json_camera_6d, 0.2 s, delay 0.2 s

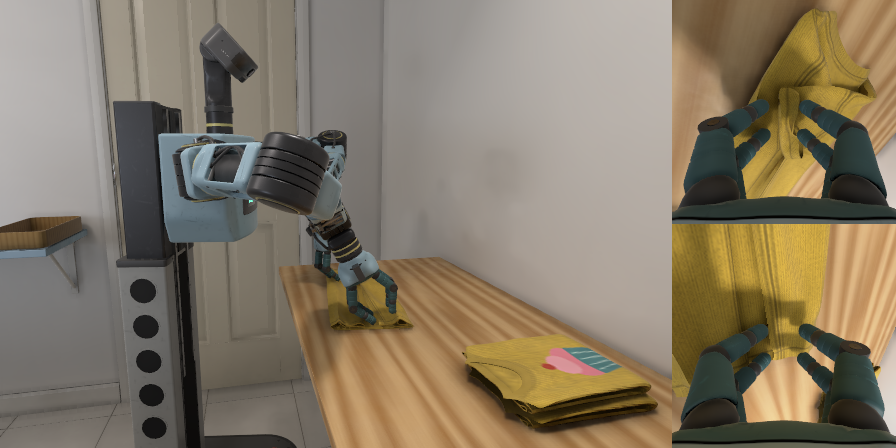R 93 181 891, 47 87 17, 88 -47 -3, 31, tips 18 -24 131, 19 23 131, -19 23 131, -19 -23 131. L 9 128 1162, 29 88 37, 74 -45 49, 31, tips 18 24 131, 19 -23 131, -19 -23 131, -19 23 131. Base. Camera 1140, 0 -99 -17
{"right": {"position": [0.093, 0.181, 0.891], "rotation": [-0.054, -0.166, 0.985, 0.881, -0.472, -0.031], "gripper": 0.031, "thumb": [0.018, -0.024, 0.131], "index": [0.019, 0.023, 0.131], "middle": [-0.019, 0.023, 0.131], "ring": [-0.019, -0.023, 0.131]}, "left": {"position": [0.009, 0.128, 1.162], "rotation": [-0.602, -0.132, 0.787, 0.744, -0.450, 0.494], "gripper": 0.031, "thumb": [0.018, 0.024, 0.131], "index": [0.019, -0.023, 0.131], "middle": [-0.019, -0.023, 0.131], "ring": [-0.019, 0.023, 0.131]}, "base": [0.000, 0.000, 0.000]}

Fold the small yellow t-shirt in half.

{"right": {"position": [0.088, 0.169, 0.888], "rotation": [-0.054, -0.164, 0.985, 0.925, -0.379, -0.012], "gripper": 0.040, "thumb": [0.018, -0.029, 0.131], "index": [0.019, 0.029, 0.131], "middle": [-0.019, 0.028, 0.131], "ring": [-0.019, -0.028, 0.131]}, "left": {"position": [0.004, 0.117, 1.156], "rotation": [-0.595, -0.138, 0.792, 0.774, -0.366, 0.517], "gripper": 0.041, "thumb": [0.018, 0.028, 0.131], "index": [0.019, -0.029, 0.131], "middle": [-0.019, -0.028, 0.131], "ring": [-0.019, 0.027, 0.131]}, "base": [0.000, 0.000, 0.000]}
